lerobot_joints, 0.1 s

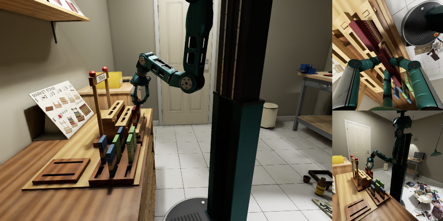R joints 52 -2 119 -8 -77 -157, 298 -279 192, 14 2 -99, -28 96 -2, 25, tips 0 -24 152, 13 7 151, -21 12 153. Torso joints 837. Base. Camera 418 712 472, -25 -91 -32, -96 28 -3
{"j1.pos": 52.5, "j2.pos": -1.6, "j3.pos": 119.1, "j4.pos": -8.2, "j5.pos": -76.7, "j6.pos": -156.8, "grip.pos": 17, "thumb_x.pos": 0.0, "thumb_y.pos": -24.0, "thumb_z.pos": 151.8, "index_x.pos": 12.8, "index_y.pos": 7.4, "index_z.pos": 151.0, "middle_x.pos": -20.8, "middle_y.pos": 12.0, "middle_z.pos": 152.6, "t1.pos": 836.9, "forward.pos": 0.0, "left.pos": 0.0, "turn_left.pos": 0.0}

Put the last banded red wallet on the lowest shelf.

{"j1.pos": 49.9, "j2.pos": -0.3, "j3.pos": 117.3, "j4.pos": -11.5, "j5.pos": -77.9, "j6.pos": -155.6, "grip.pos": 7, "thumb_x.pos": 0.0, "thumb_y.pos": -21.3, "thumb_z.pos": 150.8, "index_x.pos": 0.9, "index_y.pos": 1.0, "index_z.pos": 144.3, "middle_x.pos": -15.0, "middle_y.pos": 8.9, "middle_z.pos": 150.3, "t1.pos": 836.8, "forward.pos": 0.0, "left.pos": 0.0, "turn_left.pos": 0.0}
